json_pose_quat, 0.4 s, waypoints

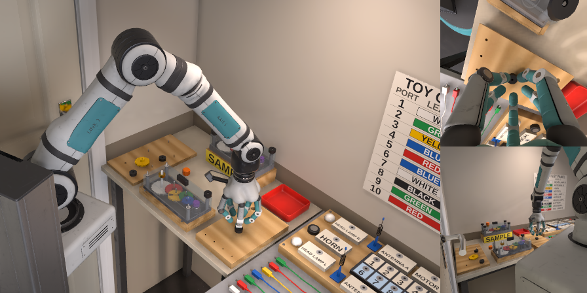R 441 -327 874, 0 0 -100, 69 -72 0, 32, tips 0 -24 146, 23 -7 146, 14 19 146, -14 19 146, -23 -7 146. Base. Camera -640 -737 1928, 75 34 -58, 45 -89 7
{"arm": {"position": [0.441, -0.327, 0.874], "rotation": [0.001, -0.927, -0.374, 0.000], "gripper": 0.032, "thumb": [0.000, -0.024, 0.146], "index": [0.023, -0.007, 0.146], "middle": [0.014, 0.019, 0.146], "ring": [-0.014, 0.019, 0.146], "little": [-0.023, -0.007, 0.146]}, "base": [0.000, 0.000, 0.000]}

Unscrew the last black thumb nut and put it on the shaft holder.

{"arm": {"position": [0.449, -0.299, 0.901], "rotation": [0.000, -1.000, 0.006, 0.001], "gripper": 0.033, "thumb": [0.000, -0.025, 0.147], "index": [0.024, -0.008, 0.146], "middle": [0.013, 0.019, 0.146], "ring": [-0.015, 0.020, 0.146]}}
